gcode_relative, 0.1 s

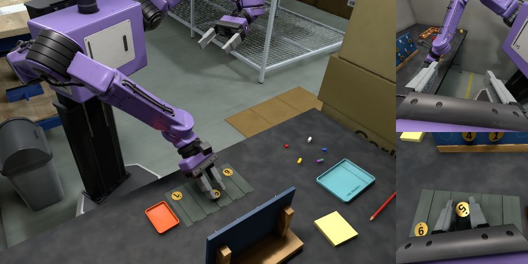R 644 -156 881, 67 -10 -73, -14 -99 0, 30. L 441 143 1139, -14 -92 -37, -97 21 -14, 94. Camera 904 -635 1554, -42 63 -65, 83 56 1

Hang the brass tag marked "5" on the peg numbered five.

T1 G91 G1 X-0.2 Y-0.3 Z-0.3 A0.2 B0.1 C4.1 S28.3
